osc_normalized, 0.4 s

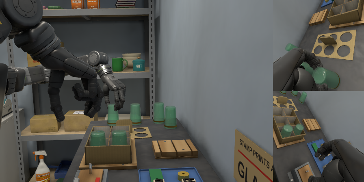R 437 -246 195, 0 0 -100, 81 59 0, 47, tips 15 16 124, 24 78 126, 6 78 126, -10 40 66, -21 39 60. L 477 335 77, 0 0 -100, -71 70 0, 37, tips 15 -19 125, 24 -71 126, 6 -71 126, -10 -40 66, -21 -39 59. Base. Camera 552 -802 328, 2 99 -16, 100 -3 -2

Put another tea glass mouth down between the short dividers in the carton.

[0.000, 0.000, 0.000, 0.000, 0.000, 0.000, 0.02, 0.000, 0.000, 0.000, 0.000, 0.000, 0.000, 0.000, 0.000, 0.000, 0.000, 0.000, 0.000, 0.000, 0.000, 0.000, 0.003, -0.030, 0.157, 0.000, 0.000, 0.000, 0.58, 0.011, -0.066, -0.018, -0.005, 0.045, -0.008, -0.006, 0.043, -0.013, 0.001, 0.005, -0.023, 0.005, 0.002, -0.017, 0.000, 0.000, 0.000]
